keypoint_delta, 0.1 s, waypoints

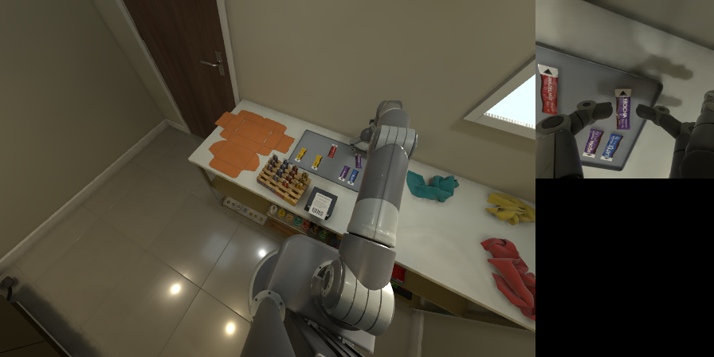R 537 809 641, 2 100 -1, 97 -2 -24, 35, tips 0 -31 157, 30 125 157, 0 28 160, -30 121 160. Base. Camera 1659, 0 87 50, 100 0 0

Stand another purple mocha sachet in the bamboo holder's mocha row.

R501516502504500501496501504t500501500i500501500m500500500r500504496 B500500500
